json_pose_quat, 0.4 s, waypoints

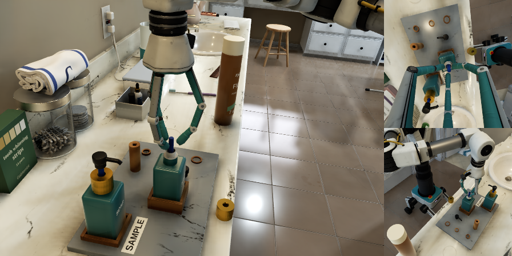R 597 -236 172, -4 1 -100, -71 71 4, 22, tips 0 -16 199, 16 9 199, -14 8 199. Base. Camera 504 241 497, 9 -85 -52, -99 -15 7
{"arm": {"position": [0.597, -0.236, 0.172], "rotation": [0.018, 0.384, -0.923, -0.012], "gripper": 0.022, "thumb": [0.000, -0.016, 0.199], "index": [0.016, 0.009, 0.199], "middle": [-0.014, 0.008, 0.199]}, "base": [0.000, 0.000, 0.000]}

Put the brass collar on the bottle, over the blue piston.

{"arm": {"position": [0.586, -0.236, 0.186], "rotation": [0.018, 0.378, -0.926, -0.011], "gripper": 0.052, "thumb": [0.000, -0.033, 0.199], "index": [0.028, 0.016, 0.199], "middle": [-0.027, 0.016, 0.199]}}
